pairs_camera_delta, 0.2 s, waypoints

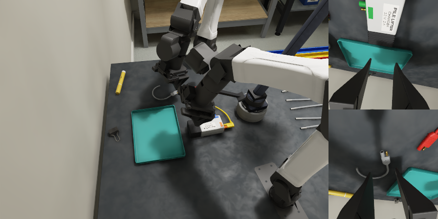R 38 -95 898, -26 73 63, 61 63 -48, 42. L 102 27 744, -42 57 71, 10 80 -59, 42. Camera 700, -4 -62 -79

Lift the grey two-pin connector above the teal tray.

R: position x=+0 y=+1 z=+1 rotation rx=+0.3 ry=-0.1 rz=-0.1 | L: grip=+1
